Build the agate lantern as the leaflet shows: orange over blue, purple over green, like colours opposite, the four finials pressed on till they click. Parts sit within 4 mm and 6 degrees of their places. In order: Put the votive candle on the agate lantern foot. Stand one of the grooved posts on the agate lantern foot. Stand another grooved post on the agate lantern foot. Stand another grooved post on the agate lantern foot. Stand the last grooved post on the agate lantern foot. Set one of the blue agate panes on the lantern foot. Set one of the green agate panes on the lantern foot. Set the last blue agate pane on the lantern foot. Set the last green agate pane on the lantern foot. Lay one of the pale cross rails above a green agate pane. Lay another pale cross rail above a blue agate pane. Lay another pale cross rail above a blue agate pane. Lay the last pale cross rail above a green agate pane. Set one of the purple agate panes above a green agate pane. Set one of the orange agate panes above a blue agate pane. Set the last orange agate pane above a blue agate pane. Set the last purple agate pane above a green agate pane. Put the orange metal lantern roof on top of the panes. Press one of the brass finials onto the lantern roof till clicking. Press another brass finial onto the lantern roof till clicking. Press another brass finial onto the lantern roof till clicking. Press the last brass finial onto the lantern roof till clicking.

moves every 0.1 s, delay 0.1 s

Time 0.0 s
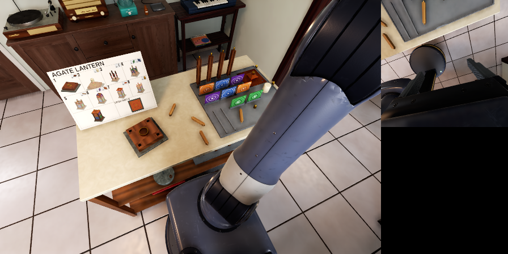C556 R592627351500600499594501534109e542527296

hold
B500496501
B501485503
B502470505
B503457507
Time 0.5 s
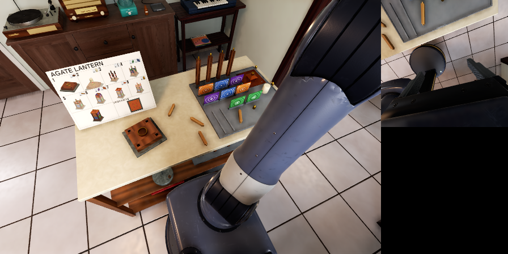C556 R592627351500600500594500534109e542526296

B504448509
B505443510
B505442510
R500500500 B504445510
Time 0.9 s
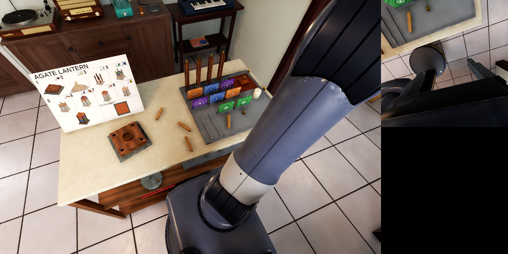C556 R592627351500600500594500534109e540527295

B504451509
B503461507
B502475504
hold
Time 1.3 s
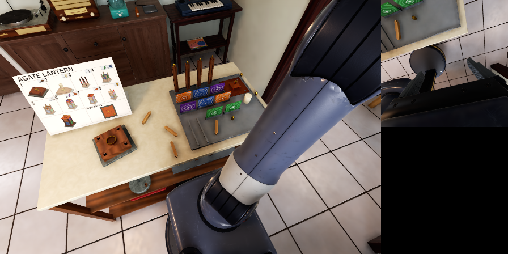C556 R591627350499600499594501534109e540527295

hold
hold
hold
hold
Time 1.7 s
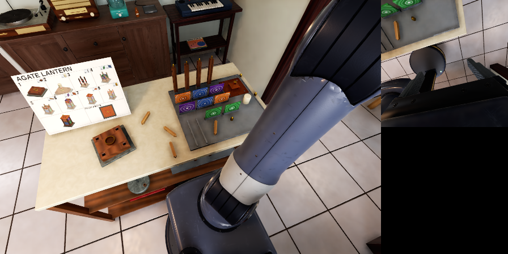C556 R592627351500600499594501534109e543526296

hold
hold
R498499506500501500460
R497500514501503500460
R494508527501507500460
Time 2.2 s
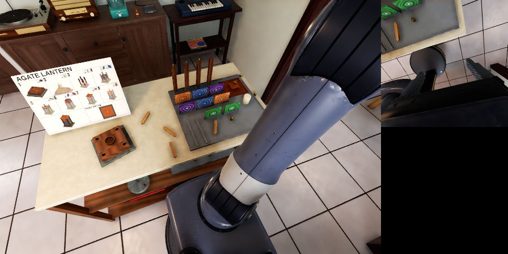C556 R591627353500600500595501533101e543527297

R491517537501510500465
R490523544502511500500
R490525545502511500500
R490527545502511500500
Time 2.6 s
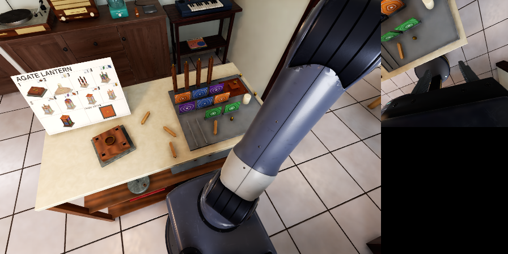C556 R588634368500600501598500519065e546531307

R490527545503511500500
R490527545503511500500
R490527545502511500500
R490528545502511499500
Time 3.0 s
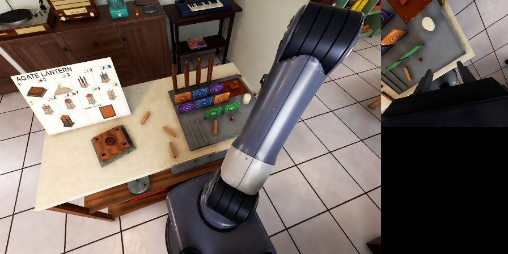C556 R583646388500600504600500502061e549539322

R490528544503511499500
R490528543503511499500
R491527541502510500500
R492525536502509500500
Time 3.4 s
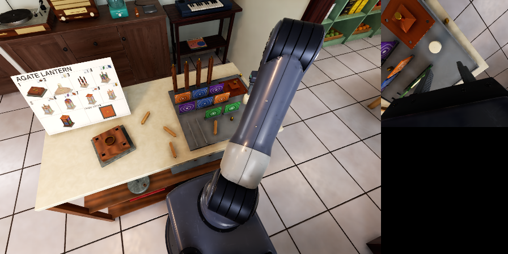C556 R579659407502600506599499486061e550551337

R494521527502507499500
R496515517501504499500
R499509508501502500500
R500504503
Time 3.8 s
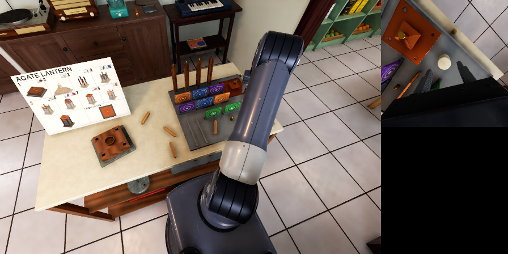C556 R576667417504600507597498477061e550562346

hold
hold
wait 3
R500498498
hold
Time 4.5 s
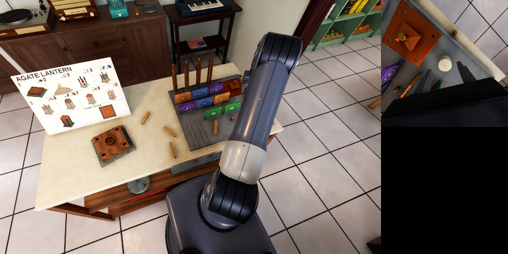C556 R576668418503600508597498477061e550563347

hold
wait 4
R500507500
R500516500
R500521500
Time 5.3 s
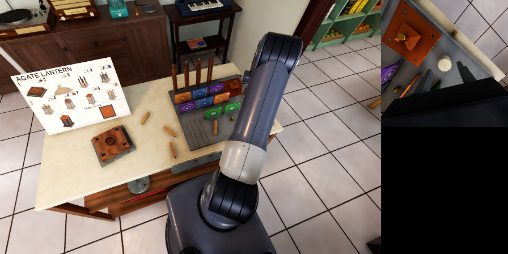C556 R577669418503600508597498477061e550564347

R500522499
R500518499
R500514499
R500507499
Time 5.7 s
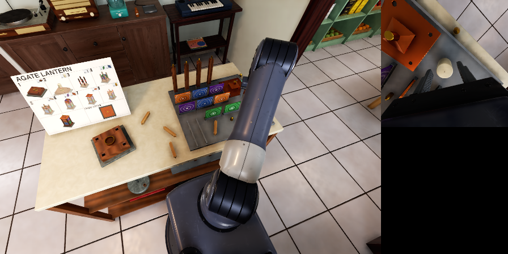C556 R577678418503600507597498477061e551569350

R500503499
hold
R500500500500500500460
R500500499500500500460
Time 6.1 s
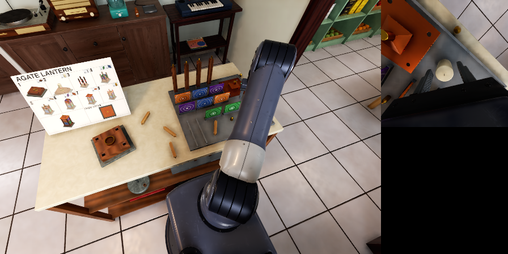C556 R577680418503600508597498477061e551570350

R499499499500500500460
R500498499501500500460
R500499499500500500460
R500499499500500500490
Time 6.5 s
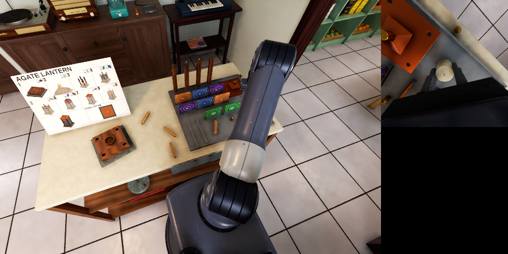C556 R577681418503600508597499477038e551570350

R499498500500500500490
R499495499500500500490
R500491499
R500490499
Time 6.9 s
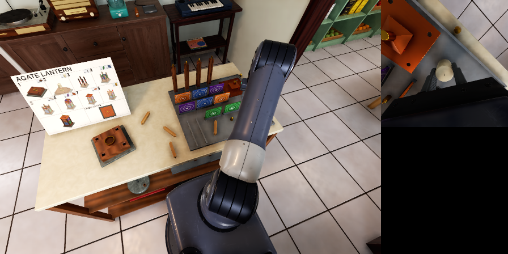C556 R577680418503600507597499477037e551570350

R500492499
R500495499
hold
hold
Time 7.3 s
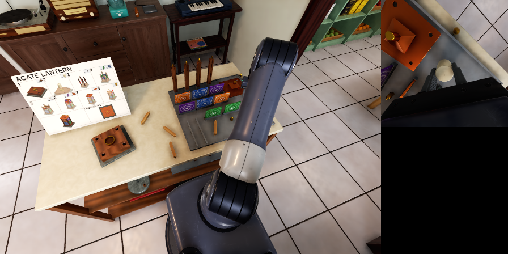C556 R577677418503600507597499477037e551568349

R499490499
R496480498
R488467495
R480460491
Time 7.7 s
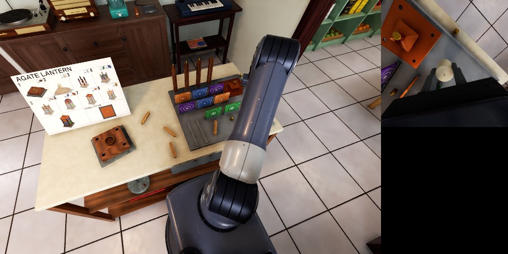C556 R575671418503600508597499477037e550565348

R469460487
R461467483499500501500
R454474481
R451480480
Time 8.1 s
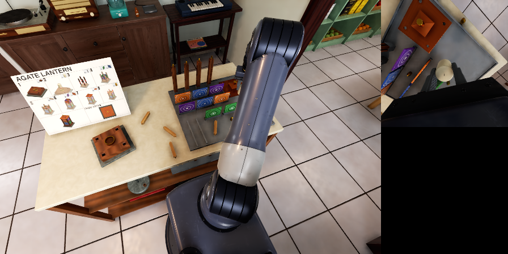C556 R561656412503600507597499476037e542552340

R450486480499499501500
R450489480
R449492479
R449494479499500500500
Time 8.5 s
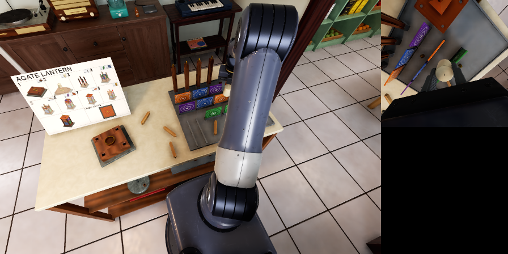C556 R540650403503600507597499477037e532543332

R448496479
R449498479499499501500
R448499479
R449500479499500501500
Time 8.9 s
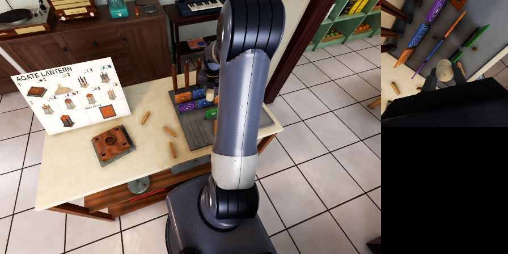C556 R518649394503600505598499478037e522537326

R448501479499500501500
R449502480499499501500
R450503480499499501500
R449503479
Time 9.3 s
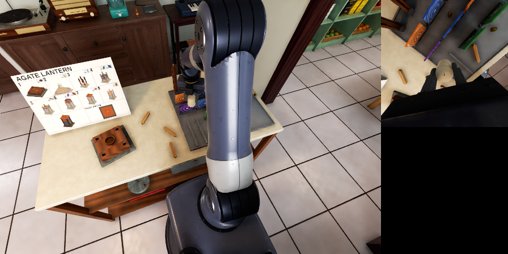C556 R495650385502600504598499479037e512536322

R449503479499500501500
R450503479
R449503479499499501500
R449503480
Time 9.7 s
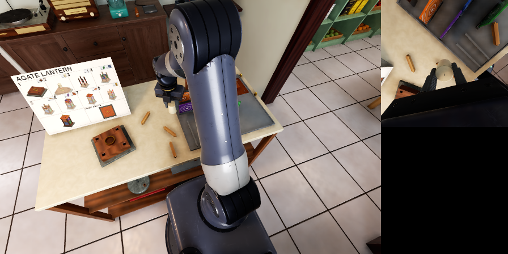C556 R473651376502600503598499479037e503536319

R449504480
R450504479499500501500
R450504479
R449504479499499501500
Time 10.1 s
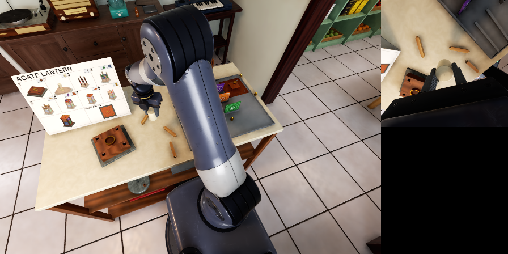C556 R451653367502600502598499479037e492539317

R450505480499499501500
R450505480
R450506479499500501500
R450506479
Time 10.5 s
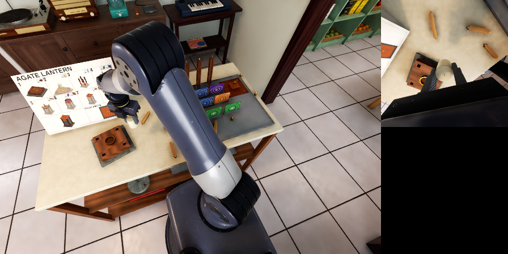C556 R429656358501600501598499480037e480544315

R451508480499499501500
R453509481
R460511483
R469512487
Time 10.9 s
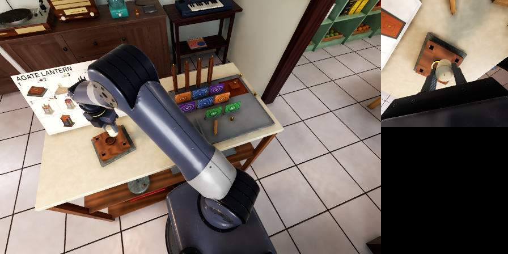C556 R408660350501600500598499481037e468552312

R482512492499500501500
R493511497
R499506499500500501500
hold
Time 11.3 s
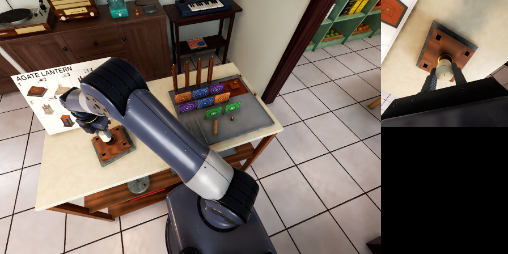C556 R401665347501600500598499481037e461558312

hold
R502499500
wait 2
R502499500
hold
R502499500
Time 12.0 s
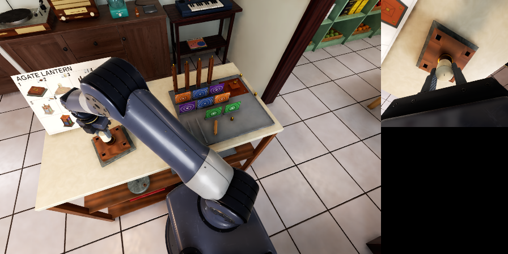C556 R401665347500600500598500481037e461558312

hold
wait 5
R502503500502500500500
R503507501504500500500
R503509500504500500500
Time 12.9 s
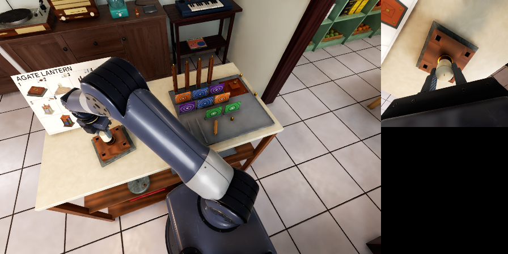C556 R401666347500600501598500481037e461558312

R503508500
R502507500501500500500
R501507500
R501507499
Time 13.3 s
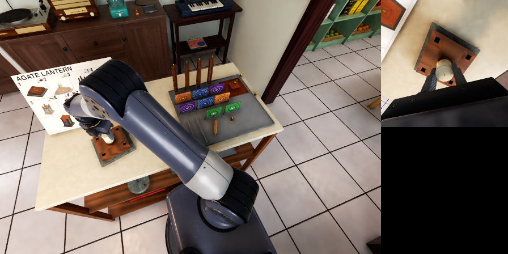C556 R402670348500600505598500481037e460559312

R501506500
hold
hold
hold
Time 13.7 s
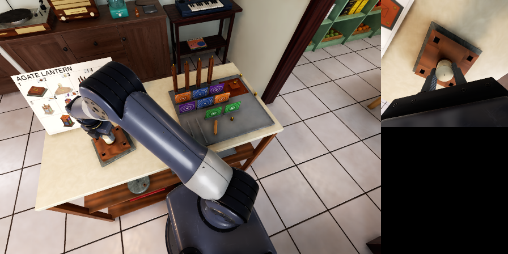C556 R402672348501600505598500481037e459561312

R501501500500500500515
hold
R501500499
hold
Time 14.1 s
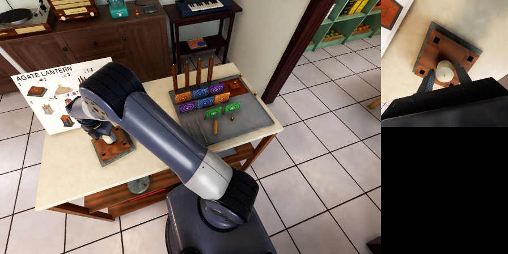C556 R402673348501600505598500481052e459561312

R501496499
R501491500
R501484500
R501478500
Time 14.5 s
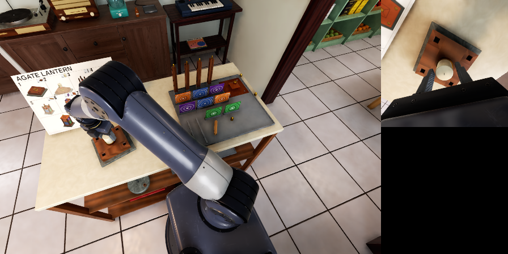C556 R402670348501600505598500481052e460560312

R506473505500499500500
R514469514500497500500
R523469524500495500489
R530472532500494500500
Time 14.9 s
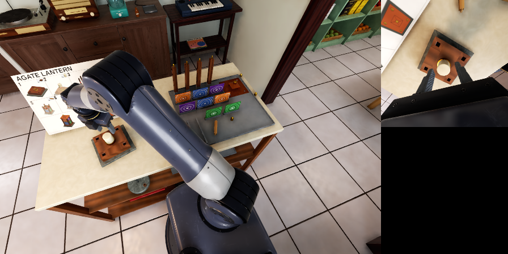C556 R406659352500600505599500484052e465554311

R534476538499493500500
R535479539499493500500
R536481540499493500500
R537482540500493500500
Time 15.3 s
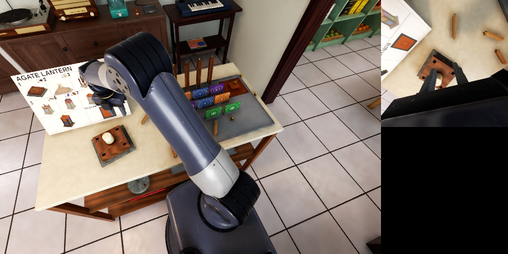C556 R419649368500600503600501494041e475549317

R537483541500493499500
R537484540500493499500
R538484541500493500500
R538484541499492500500
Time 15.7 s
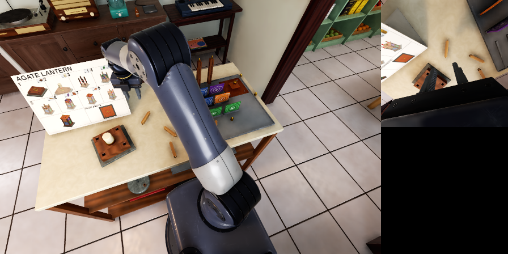C556 R435642386500600503600500505041e483548324

R537485540499492499500
R537485540500493499500
R537485541500493500500
R537485540500493500500
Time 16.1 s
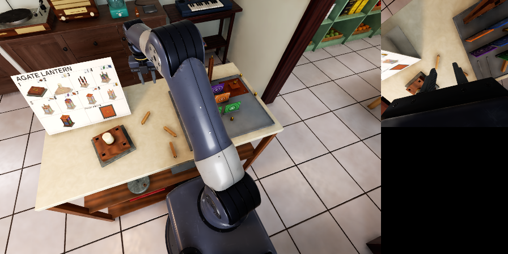C556 R451635404500600501599500516041e490551332

R538486541500493499500
R537487540500493499500
R535489538499493500500
R530491532500494500500
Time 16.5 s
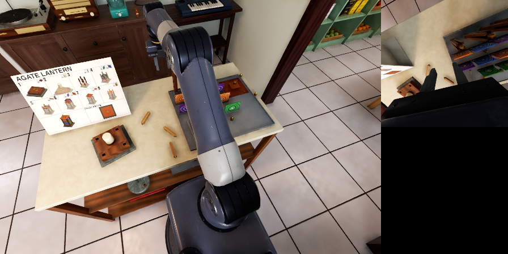C556 R466630422500600500596500527041e496558342

R524495525500495499500
R515499515
R508501508500499500500
hold
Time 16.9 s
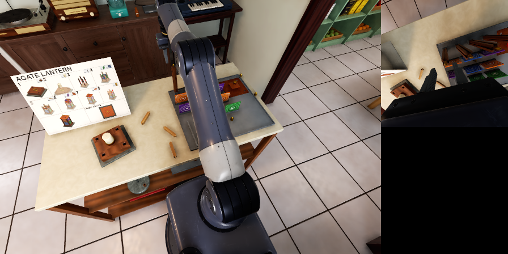C556 R474628432500600499594500533041e500569351

hold
hold
R501499499
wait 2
R500499498
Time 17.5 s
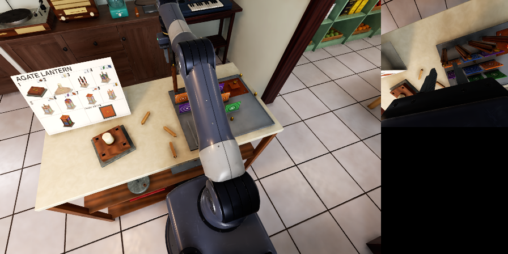C556 R475628432500600500594500533041e500569351

hold
R500499499
hold
hold
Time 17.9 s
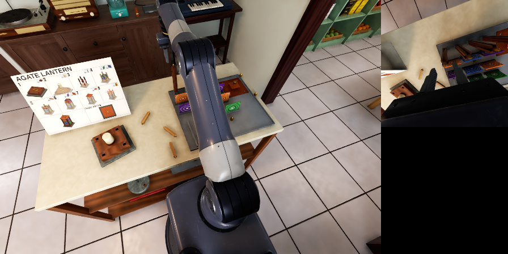C556 R475628432500600500594500533041e500569351

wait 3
R501506499500499500500
R502514499
R502520499
R501522499
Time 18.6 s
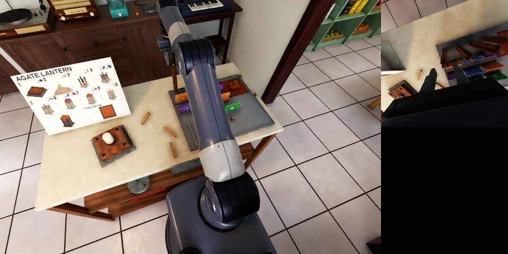C556 R475633432500600499594500534041e500569351

R501522499
R500521499
R501517499
R501512499
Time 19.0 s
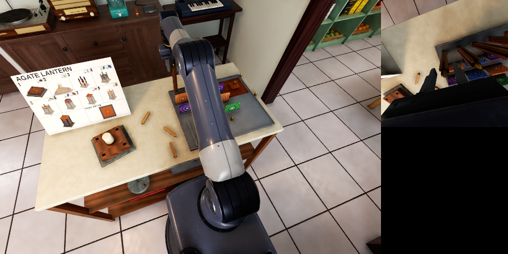C556 R475642432500600499594500534041e500571352

R501507500
R500504499
hold
hold
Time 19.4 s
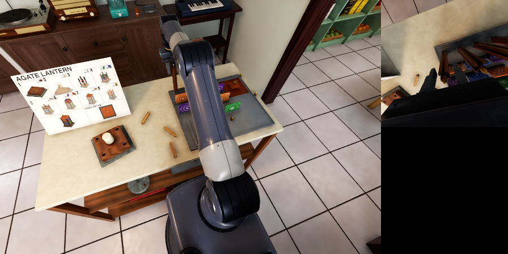C556 R475646432500600499594500534041e500572352

hold
R501499500501499500460
R501499500501499500460
R501499499500500500464
hold
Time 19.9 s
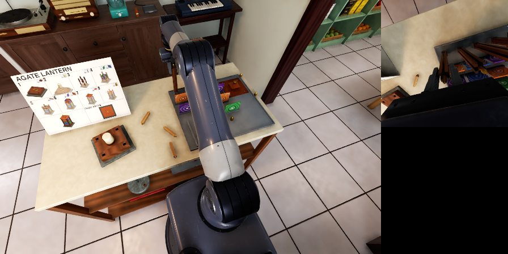C556 R475645432500600500594500535022e500571352

hold
hold
R501496499
R500490499
R500484499
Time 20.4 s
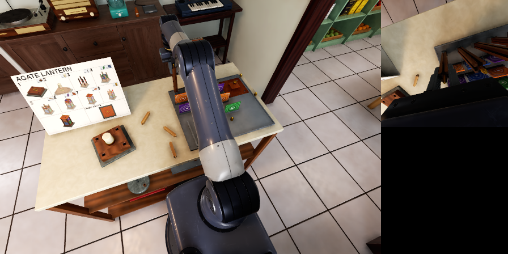C556 R475645432500600500594500534019e500571352

R501479499
R501479499
R501484499
R500491499
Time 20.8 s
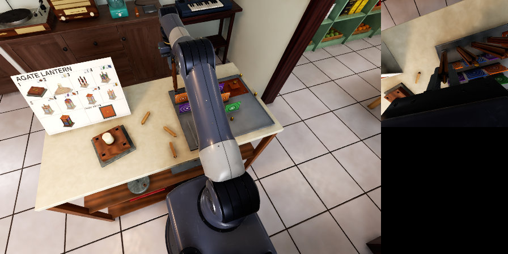C556 R475637432500600500594500534019e500569351

hold
hold
hold
hold
R496495494
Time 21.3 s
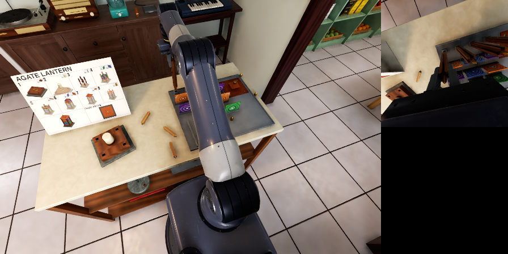C556 R475635432500600500594500534019e500569351

R488491487500499500500
R476489476500497500500
R467490467500496500500
R461491462500496500500
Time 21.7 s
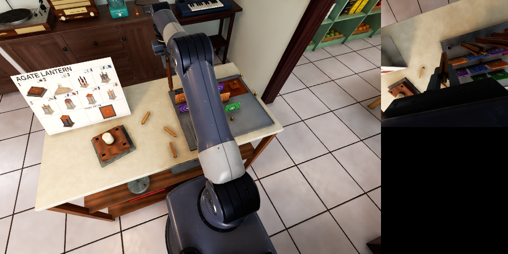C556 R467632425500600500593500537019e498564347

R460493461500496500500
R459494460500496501500
R459494460500496501500
R460495460499496500500
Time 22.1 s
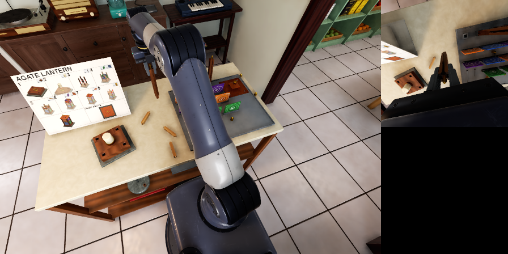C556 R450630408500600501591500542019e491554336

R460495460499496500500
R459496460500496500500
R460496460500496501500
R460497460500496501500
